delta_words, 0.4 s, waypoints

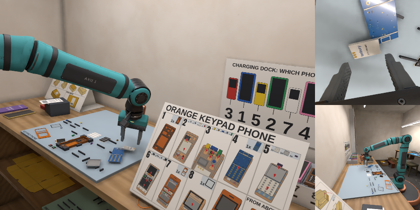R -88 438 967, -11 96 25, -99 -13 10, 57. Base. Camera 496, 1 28 96, 100 -5 0

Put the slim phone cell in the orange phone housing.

R left 3 down 26 away 7 tipaway 0 B500500500
